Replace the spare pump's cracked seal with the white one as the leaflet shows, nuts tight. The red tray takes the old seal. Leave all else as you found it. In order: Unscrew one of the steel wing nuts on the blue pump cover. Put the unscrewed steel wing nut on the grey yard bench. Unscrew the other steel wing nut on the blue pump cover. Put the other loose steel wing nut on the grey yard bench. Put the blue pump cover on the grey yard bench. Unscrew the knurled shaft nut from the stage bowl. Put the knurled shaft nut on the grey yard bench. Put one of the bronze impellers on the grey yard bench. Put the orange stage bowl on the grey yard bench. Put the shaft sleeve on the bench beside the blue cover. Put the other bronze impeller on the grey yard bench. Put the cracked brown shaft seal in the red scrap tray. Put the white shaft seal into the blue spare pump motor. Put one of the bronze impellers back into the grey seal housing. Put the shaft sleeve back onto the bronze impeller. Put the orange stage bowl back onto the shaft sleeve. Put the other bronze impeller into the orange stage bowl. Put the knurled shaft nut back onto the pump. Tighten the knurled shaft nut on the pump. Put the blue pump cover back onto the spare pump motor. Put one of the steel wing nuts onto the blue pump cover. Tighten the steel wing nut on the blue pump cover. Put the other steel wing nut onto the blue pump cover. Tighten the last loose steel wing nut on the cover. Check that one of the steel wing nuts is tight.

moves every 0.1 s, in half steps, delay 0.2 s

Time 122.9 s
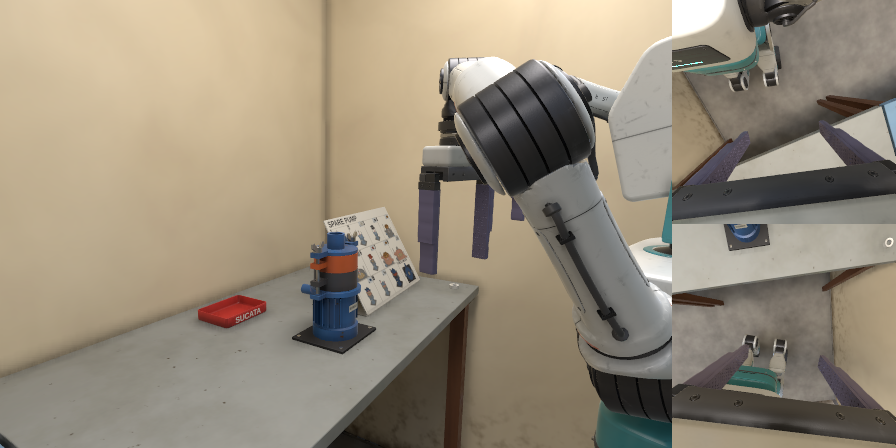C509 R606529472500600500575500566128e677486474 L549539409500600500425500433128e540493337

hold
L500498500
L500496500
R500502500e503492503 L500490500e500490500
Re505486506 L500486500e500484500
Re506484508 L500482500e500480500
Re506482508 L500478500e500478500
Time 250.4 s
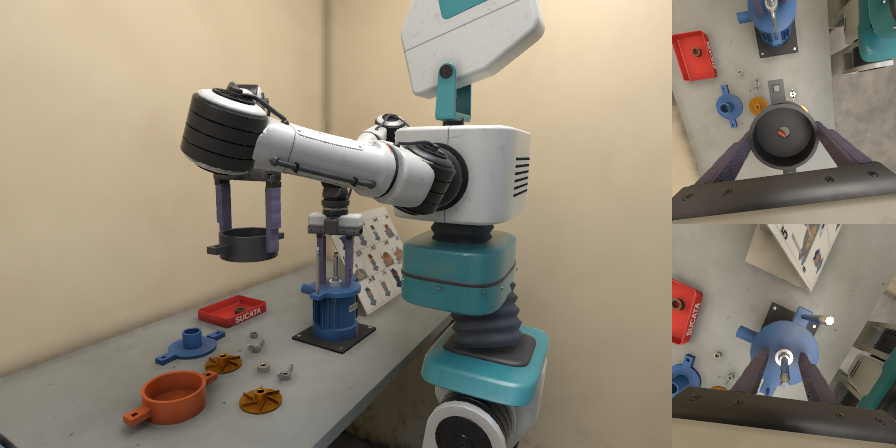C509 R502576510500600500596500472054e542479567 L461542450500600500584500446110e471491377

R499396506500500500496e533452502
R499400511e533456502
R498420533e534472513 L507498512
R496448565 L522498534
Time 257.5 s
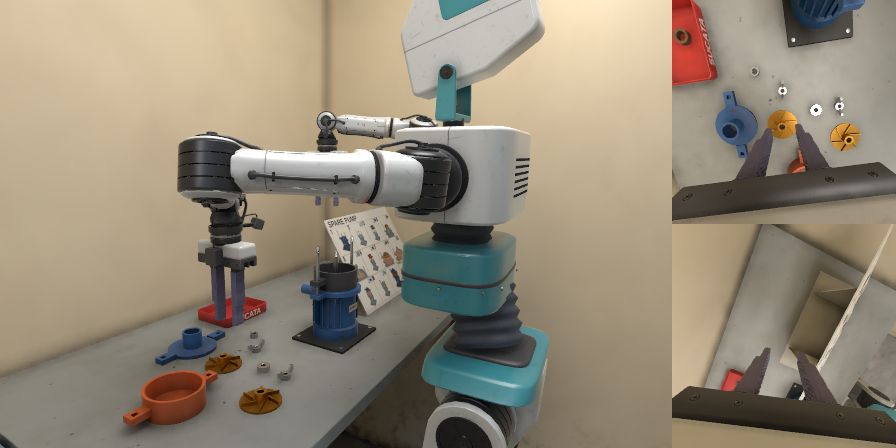C509 R495539600500600500596500472050e569481588 L443595469501600500584500446042e460505399

L496540498
L500516500
hold
hold
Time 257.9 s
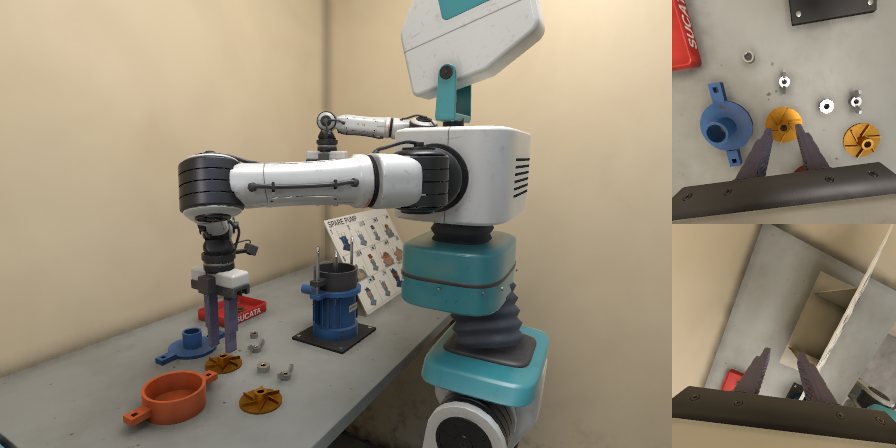C509 R495539601500600500596500472050e569481588 L442602469500600500584500446042e459509400

hold
L498510501
L498520501
L501522502
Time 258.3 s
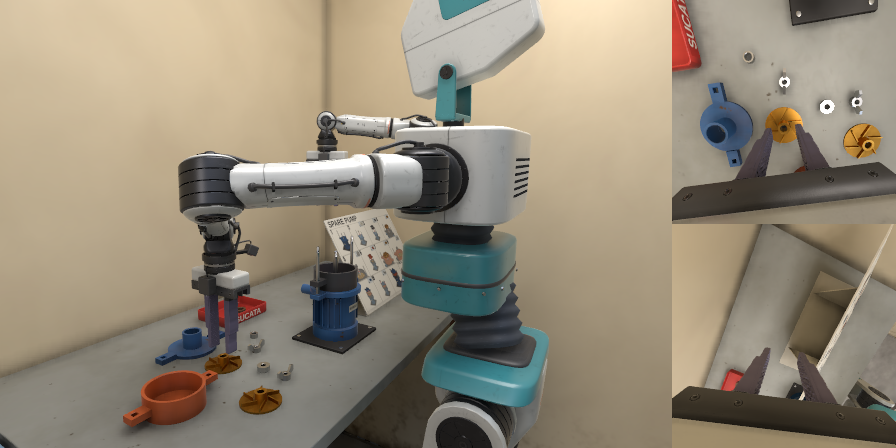C509 R495539600500600500596500472050e569481588 L442603469500600500584500446042e459510400

L501518502
L498514501
L498510501500500500460
L500506500500500500460e500498503
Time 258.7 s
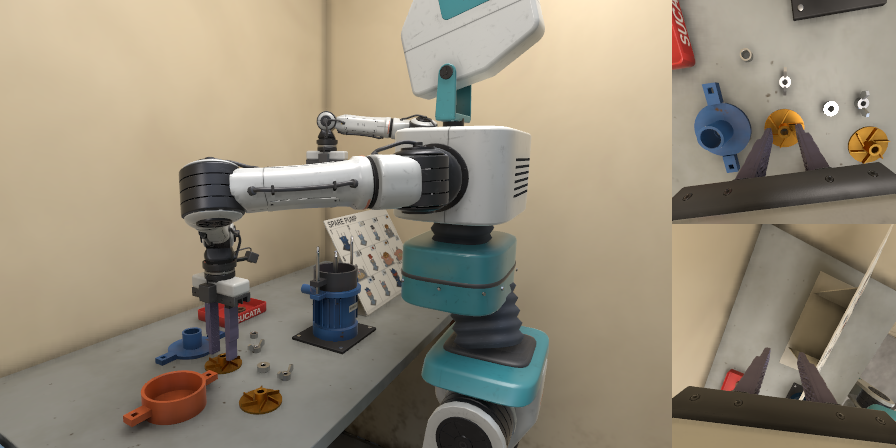C509 R495539600500600500596500472050e569481588 L441607469500600500584500446042e459512401

L502504499500500500460e500494500
L500502500500500500462
L500502500
hold
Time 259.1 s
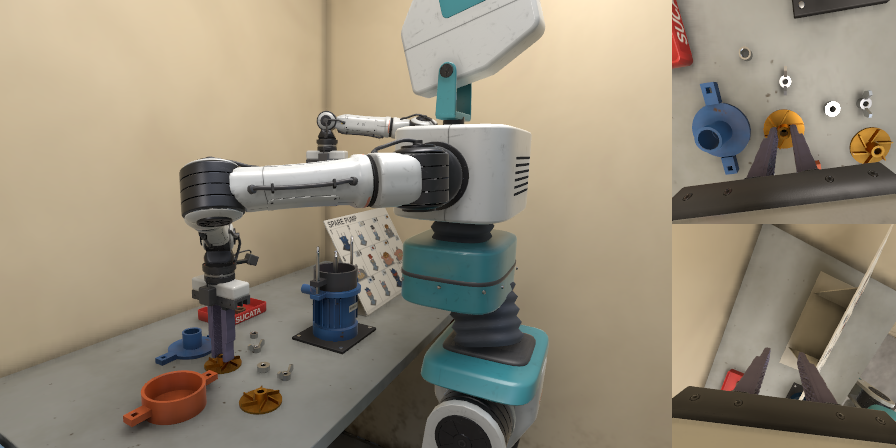C509 R495539600500600500596500472050e569480588 L442608469500600500584500446023e459511402

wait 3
L511482507
L521456514
L529428523
L537414526
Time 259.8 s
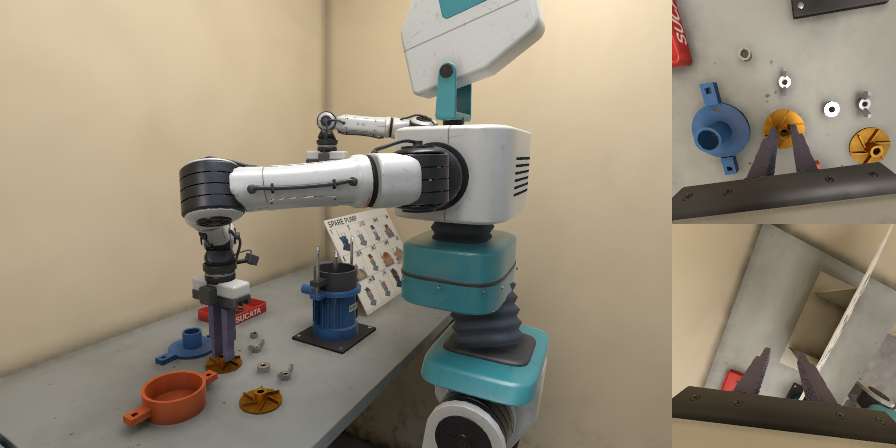C509 R495539600500600500596500472050e569480588 L443605470500600500584500446023e459509401

L541406528
L541406528
L540408527e501454517
L541410528
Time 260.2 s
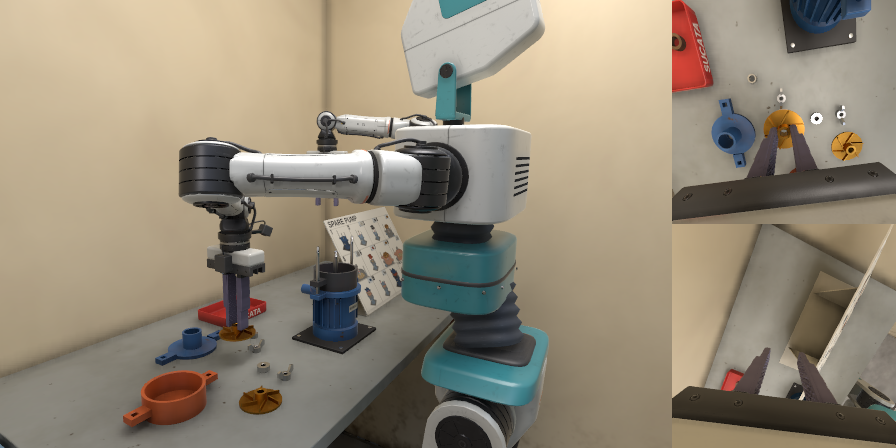C509 R495539601500600500596500472050e569480588 L451586475500600500584501446023e459502402

L541408528
L541408528
L541408528
L541410528
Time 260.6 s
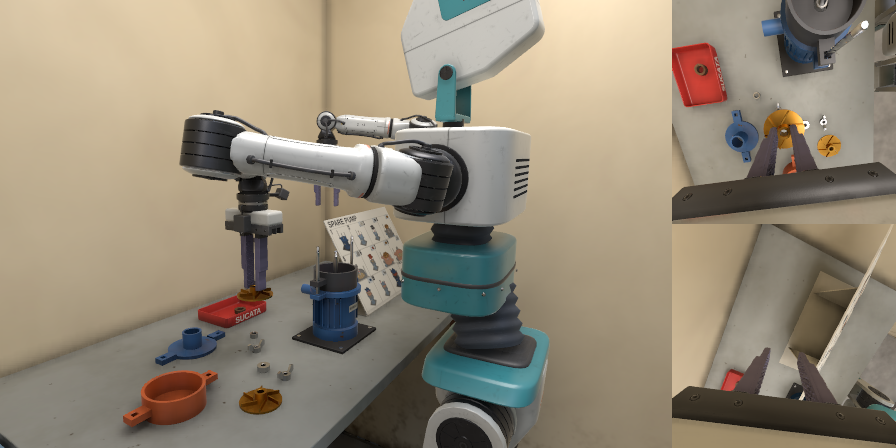C509 R495539600500600500596500472050e569481588 L461564482500600500584500446023e460492407

L545412530
L552420535e510454541
L565442545e512456552
L577464553e513464564
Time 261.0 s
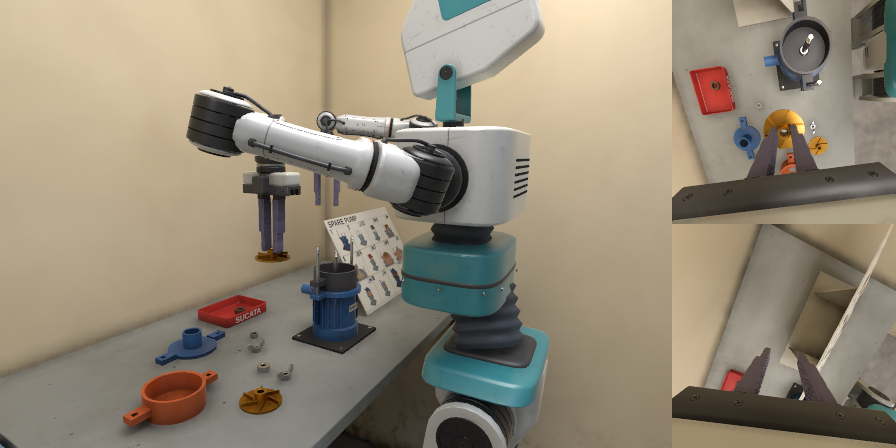C509 R495539600500600500596500472050e569480588 L470547488500600500584500446023e461483415

L582486557e514476571
L585502557e517484574
L581520555e517492574
L575532550e516500567
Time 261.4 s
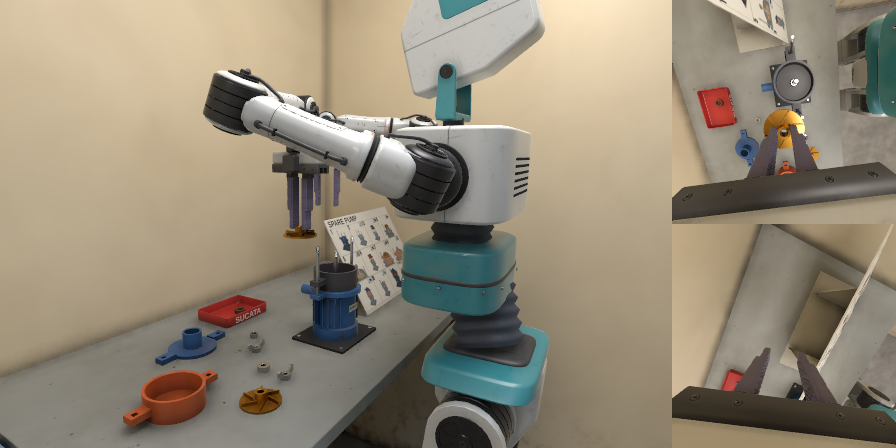C509 R495539601500600500596500472050e569480588 L487541500500600500584500446023e465477430

L556536537
L536532522
L517518512
hold
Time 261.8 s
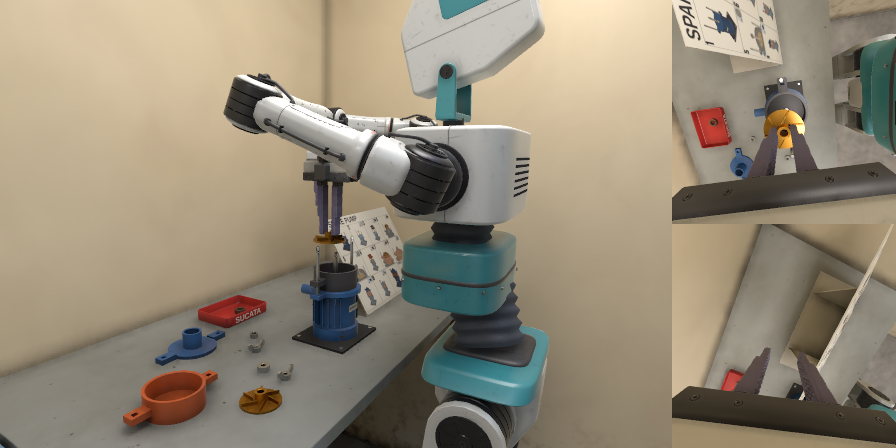C509 R495539601500600500596500472050e569480588 L501548510500600500584500446023e468477443

hold
hold
L500508497
L502520496
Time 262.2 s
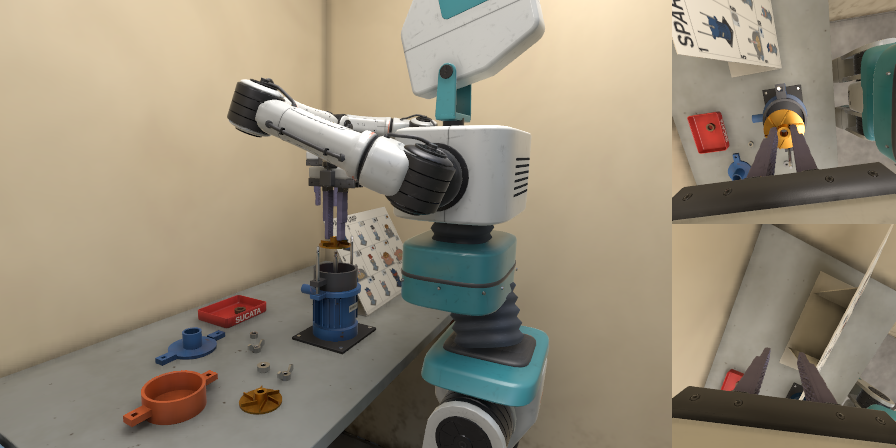C509 R495539600500600500596500472050e569480588 L502549510500600500584500446023e468478443

L500524497
L500526500
L500540500
L500554500
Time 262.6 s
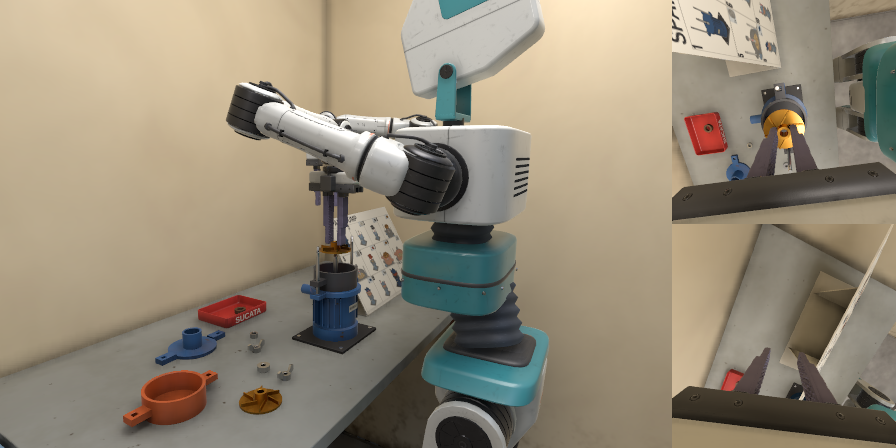C509 R495539601500600500596500472050e569480588 L502553510500600500584500446023e467480444

L499558498
L499550498
L497536500
R500500500 L499524498
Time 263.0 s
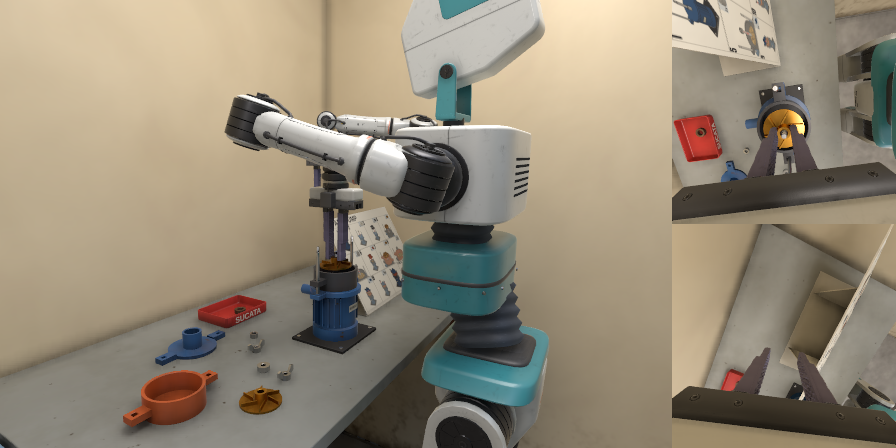C509 R495539601500600500596500472050e569480588 L503565510500600500584500446023e465486445

hold
L497502500
hold
hold
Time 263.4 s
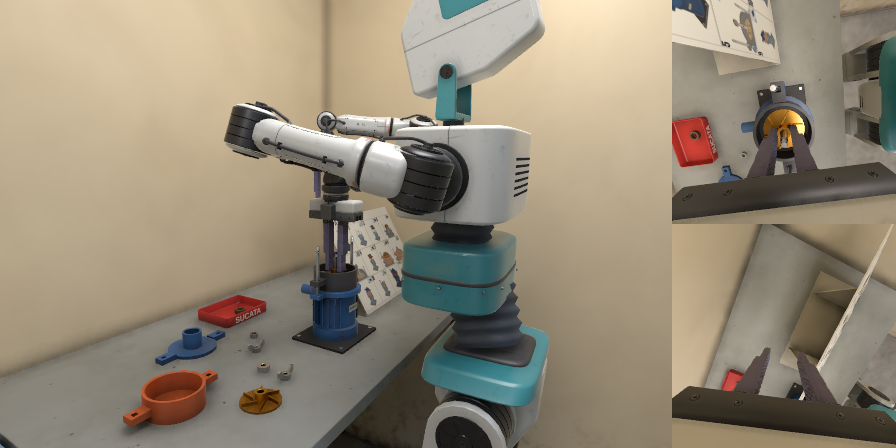C509 R495539601500600500596500472050e569480588 L503569510500600500584500446023e465487446

L497502500500500500519
hold
hold
hold
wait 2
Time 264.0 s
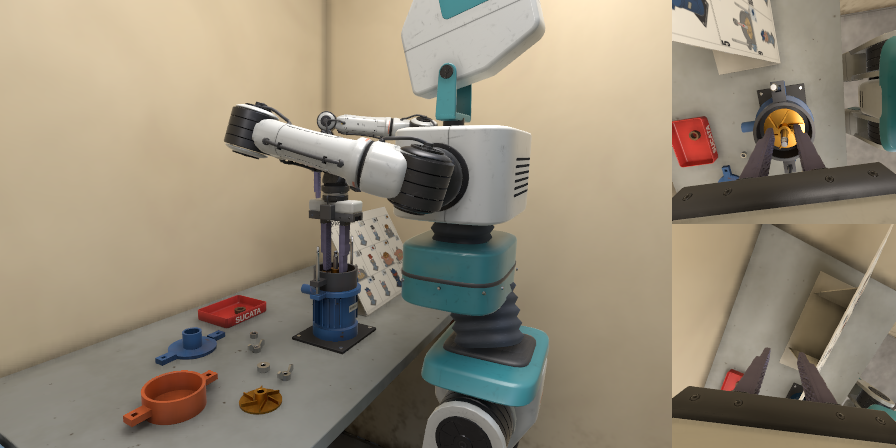C509 R495539601500600500596500472050e569480588 L502569510500600500584500446042e465488446

L502486499
L500460500
L500432500
L500410500e512452490
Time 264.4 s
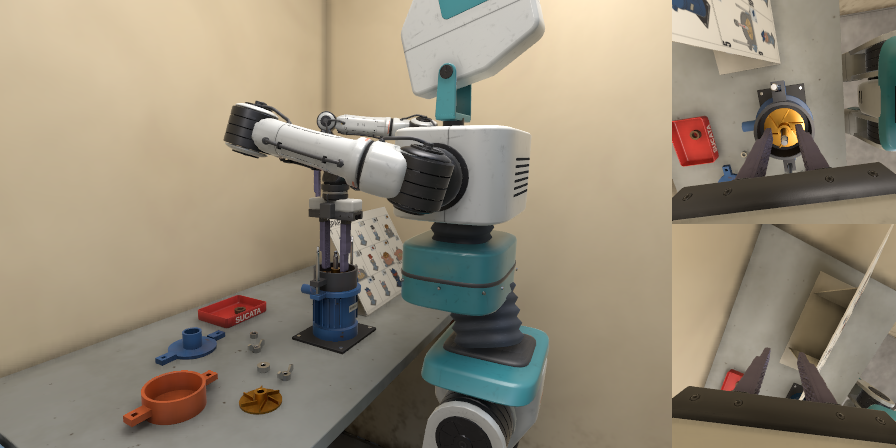C509 R495539601500600500596500472050e569480588 L502565510500600500584500446042e465486445

L492414499498500501497
L477440498
L452474495
L421500492
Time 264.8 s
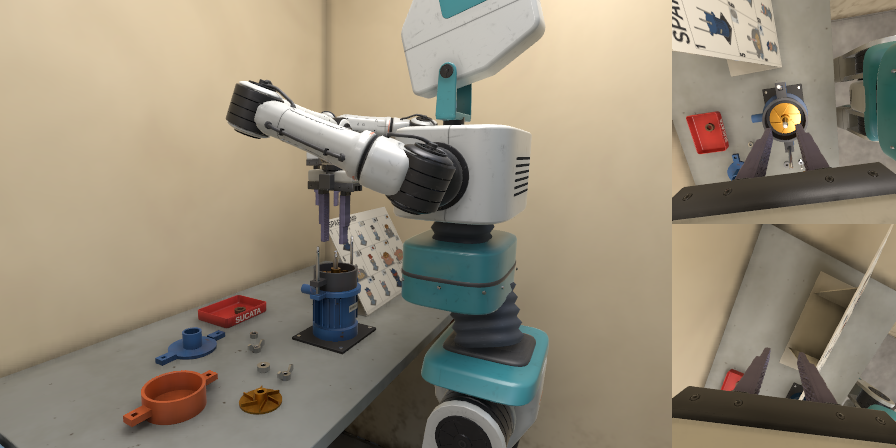C509 R495539601500600500596500472050e569480588 L500549509500600500584500446042e467478442

L404528490
L406552492
L420572493
L434586495
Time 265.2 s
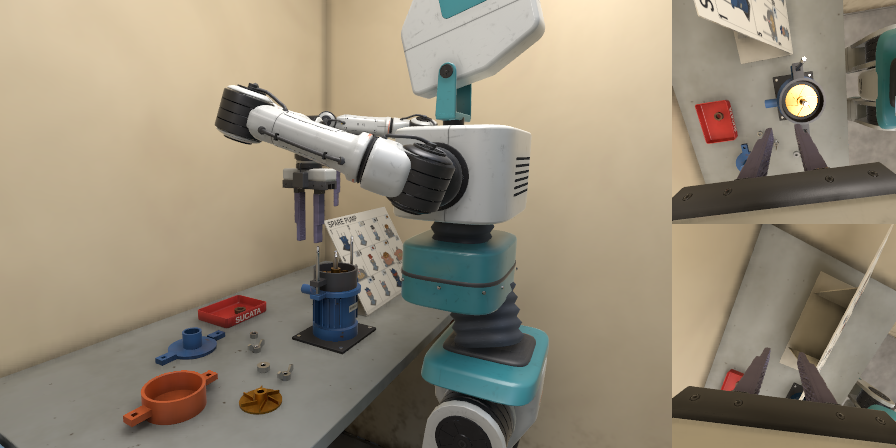C509 R495539601500600500596500472050e569480588 L479556507500600500584500446039e463484435

L442594496
L445596496e490544490
L447596495
L447596495
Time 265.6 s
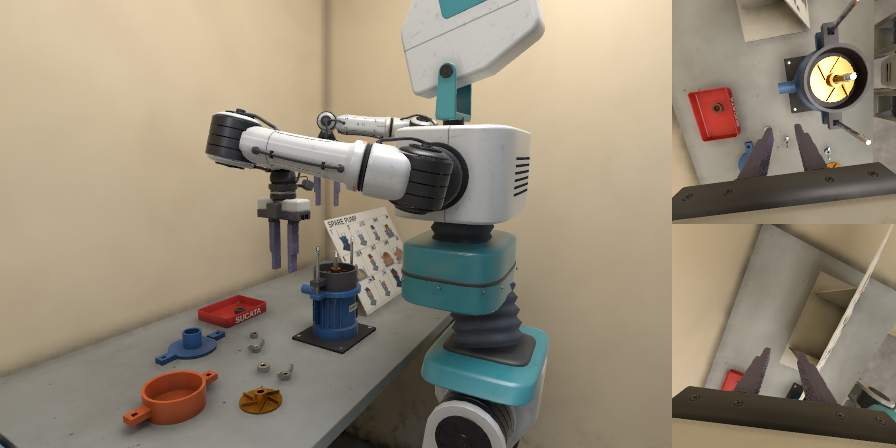C509 R495539601500600500596500472050e569480588 L468574506500600500584499446039e460494433

L447596495
L448596496
L455584495
L466564497
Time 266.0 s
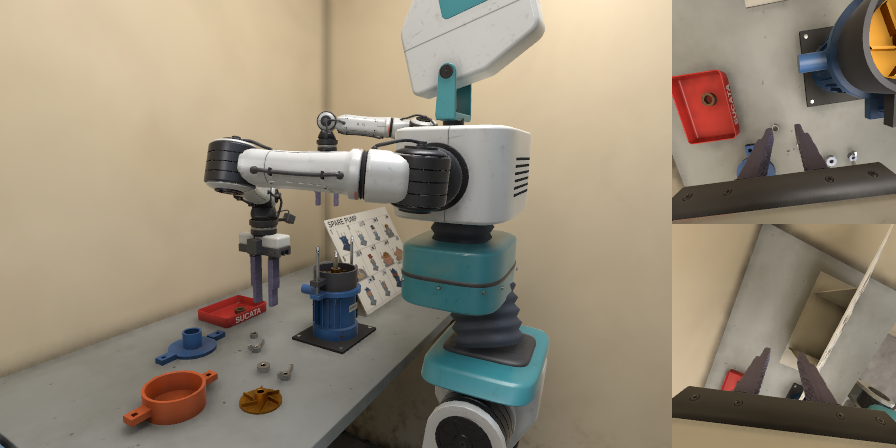C509 R495539601500600500596500472050e569480588 L455597505500600499584499446039e459506434

L479540499
L490516500
hold
L500498500
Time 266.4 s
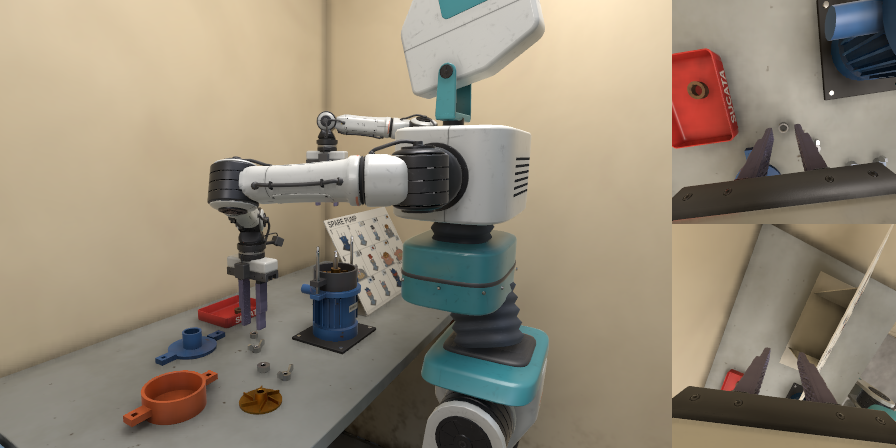C509 R495539601500600500596500472050e569480588 L451605505500600500584500446039e459512435

hold
hold
L498510501
L500520503
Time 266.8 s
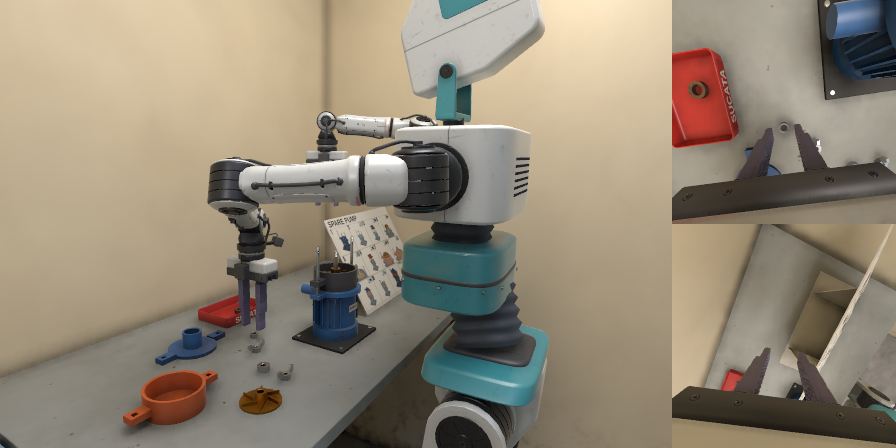C509 R495539601500600500596500472050e569480588 L451605505500600500584500446039e459512434

L501522502
L501520502
L500514503
L500510503502500499461
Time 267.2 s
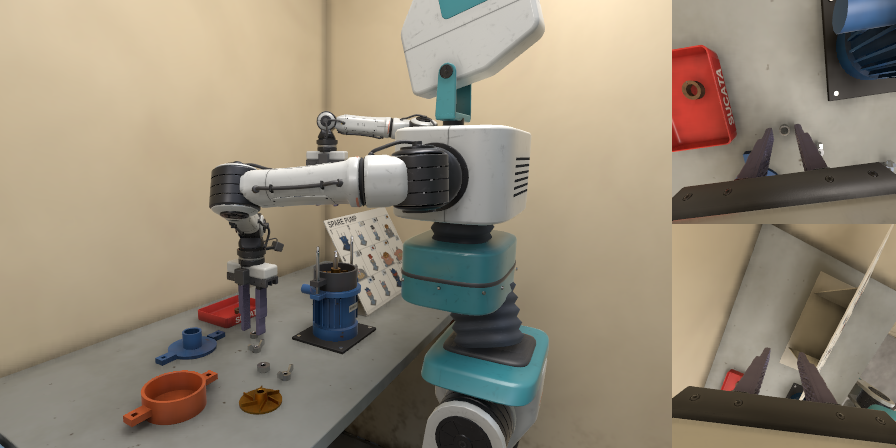C509 R495539601500600500596500472050e569480588 L451609505500600500584500446039e460514436

L500506500
L500504497
hold
hold
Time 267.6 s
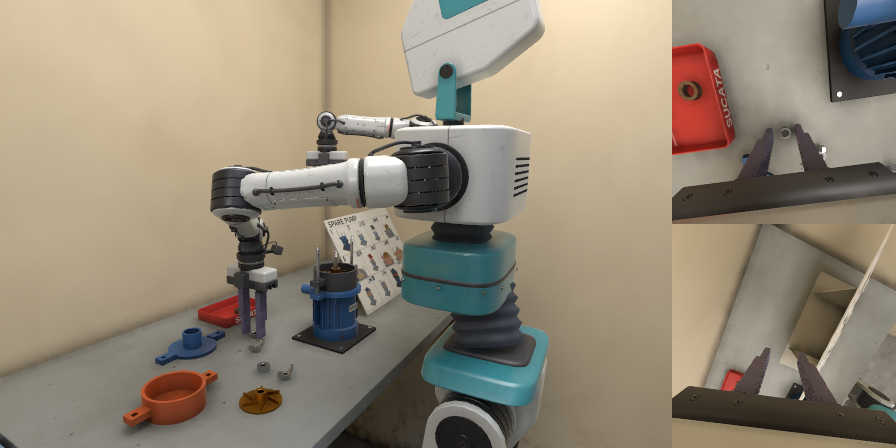C509 R495539601500600500596500472050e569480588 L451610505500600500584500446033e460515436

hold
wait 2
L513478503
L525452503
L537428504e495452494
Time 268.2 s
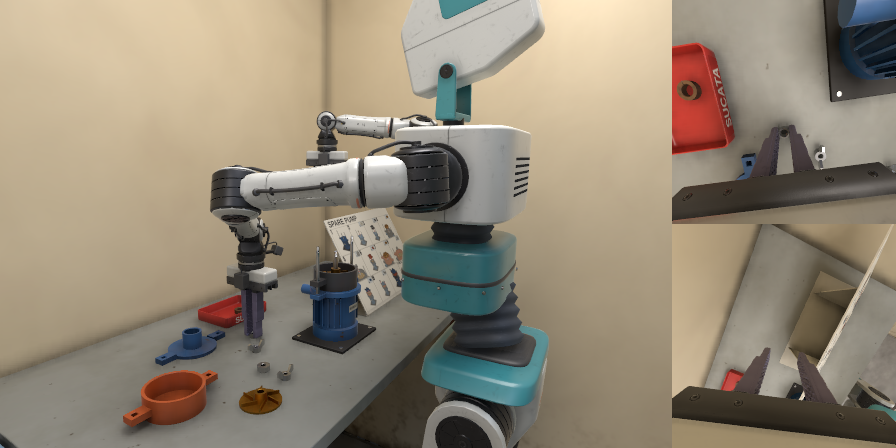C509 R495539601500600500596500472050e569480588 L452609505500600501584500446019e460514435

L545414505
L549406504
L549404504
L551404502
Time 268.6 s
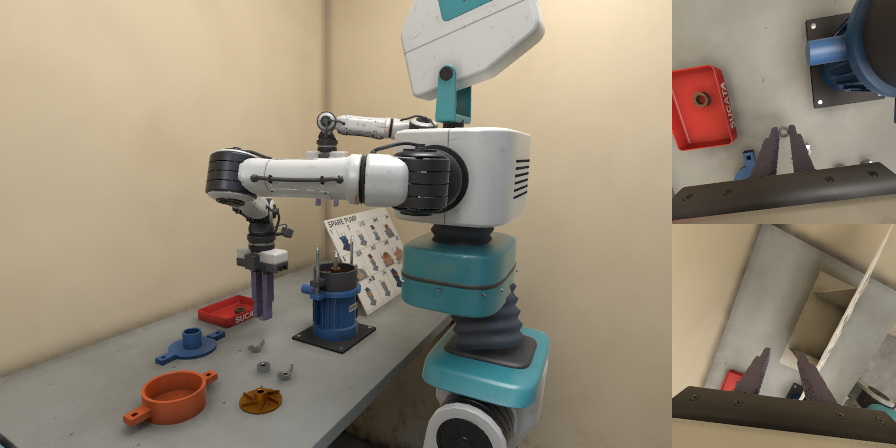C509 R495539601500600500596500472050e569481588 L461591506500600501584501446019e459503433

L552404504
L553406505
L556410506
L565420507
